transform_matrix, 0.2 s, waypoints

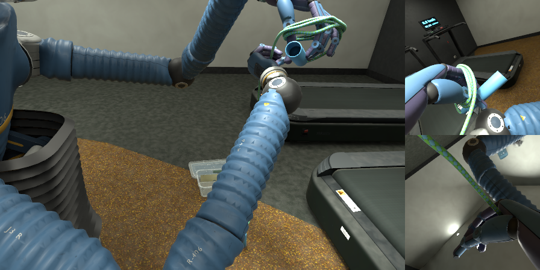R 889 103 851, 64 73 22, -77 63 13, 10, tips 15 5 143, 19 32 126, 5 28 113, -9 24 107. L 835 -132 900, 5 -40 -91, -82 50 -27, 24, tips 18 -28 145, 26 -67 142, 7 -67 142, -9 -104 138. Camera 586 -652 1001, 11 87 -47, 99 -11 4
right matrix: 0.049 -0.766 0.642 0.889 0.251 0.631 0.734 0.103 -0.967 0.125 0.223 0.851; gripper: 0.010; thumb: 0.015 0.005 0.143; index: 0.019 0.032 0.126; middle: 0.005 0.028 0.113; ring: -0.009 0.024 0.107
left matrix: -0.568 -0.822 0.048 0.835 -0.763 0.505 -0.403 -0.132 0.307 -0.266 -0.914 0.900; gripper: 0.024; thumb: 0.018 -0.028 0.145; index: 0.026 -0.067 0.142; middle: 0.007 -0.067 0.142; ring: -0.009 -0.104 0.138

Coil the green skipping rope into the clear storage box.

right matrix: 0.046 -0.761 0.647 0.910 0.255 0.635 0.729 0.100 -0.966 0.131 0.224 0.850; gripper: 0.009; thumb: 0.015 0.004 0.143; index: 0.019 0.033 0.126; middle: 0.004 0.026 0.112
left matrix: -0.553 -0.831 -0.060 0.802 -0.754 0.530 -0.388 -0.128 0.354 -0.169 -0.920 0.899; gripper: 0.010; thumb: 0.021 -0.055 0.142; index: 0.023 -0.051 0.136; middle: 0.006 -0.053 0.138; ring: -0.010 -0.106 0.138
